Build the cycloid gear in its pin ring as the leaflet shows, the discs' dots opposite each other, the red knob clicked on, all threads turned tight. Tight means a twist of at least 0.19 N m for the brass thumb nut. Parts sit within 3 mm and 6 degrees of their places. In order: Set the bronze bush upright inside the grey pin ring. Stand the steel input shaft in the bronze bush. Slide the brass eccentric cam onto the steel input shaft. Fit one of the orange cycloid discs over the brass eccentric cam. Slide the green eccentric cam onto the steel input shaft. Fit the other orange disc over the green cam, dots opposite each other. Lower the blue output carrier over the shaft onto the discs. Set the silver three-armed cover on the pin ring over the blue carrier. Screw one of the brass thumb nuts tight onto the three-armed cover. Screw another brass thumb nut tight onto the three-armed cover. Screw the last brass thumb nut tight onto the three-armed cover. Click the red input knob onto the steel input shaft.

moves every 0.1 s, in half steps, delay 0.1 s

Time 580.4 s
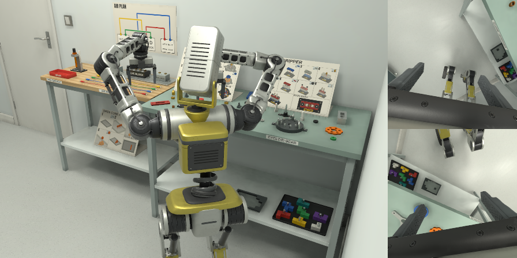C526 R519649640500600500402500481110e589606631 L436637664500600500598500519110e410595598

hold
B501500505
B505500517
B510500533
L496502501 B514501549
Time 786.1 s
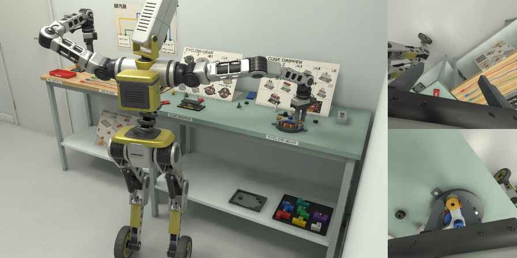C526 R631682644500600500419500442033e568604618 L356619736500600500483500598110e326582673

R500500500500386500500
R500500498498386500500
R500500500500388500500
R500500500500388500500
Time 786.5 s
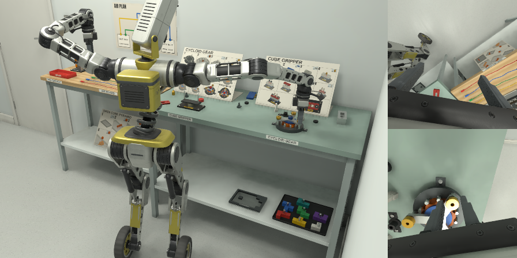C526 R631682644500600500488500401033e568606616 L356619736500600500483500598110e326582673

R500500500500388500500
R500500500500388500500
R500500500500388500500
R500500500500386500500
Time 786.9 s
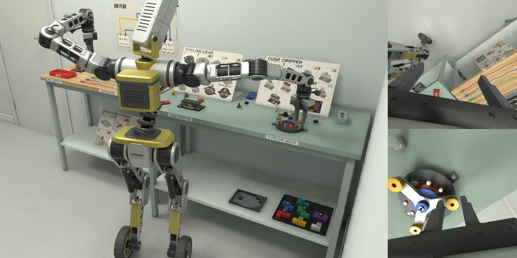C526 R631682644500600500565500424033e568606616 L356619736500600500483500598110e326582673

R500500500500386500500
R500500500500388500500
R500500500500388500500
R500500500500388500500
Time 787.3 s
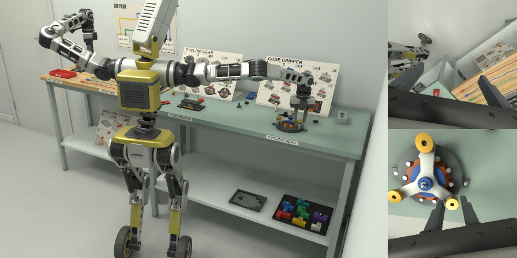C526 R631682644500600500600500496033e568607615 L356619736500600500483500598110e326582673

R500500500500388500500
R500500500500412500500e499508494
R500500500500456500500
R500500500500488500500
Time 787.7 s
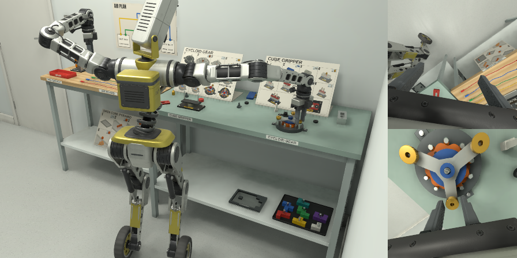C526 R631682644500600500579500561033e568608615 L356619736500600500483500598110e326582673

hold
R500500500
R500500500500500500467
hold
hold
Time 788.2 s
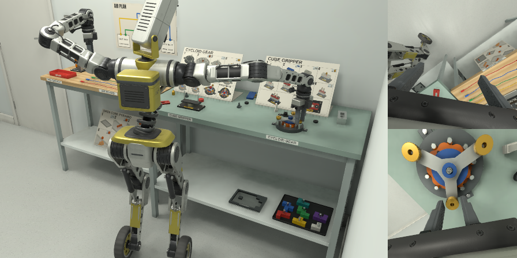C526 R631682644500600500578500563031e568608614 L356619736500600500483500598110e326582673

hold
R500500500500526500500
R500500500500570500500
R500500500500600500500
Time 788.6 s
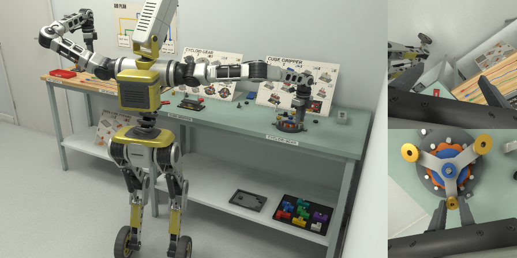C526 R631682644500600500582500557024e568608614 L356619736500600500483500598110e326582673

R500500500500610500500
R500500500500612500500
R500500502500614500500
R500500502500614500500
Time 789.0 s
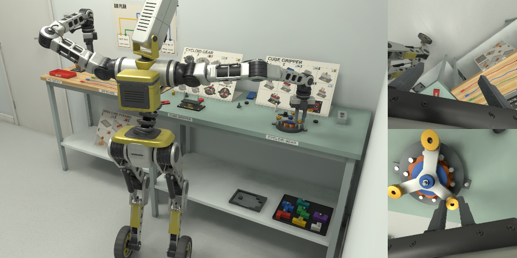C526 R631682644500600500599500484024e568607615 L356619736500600500483500598110e326582673

R500500500500612500500
R502500500500612500500
R502500500500612500500e498500500
R502500500500614500500
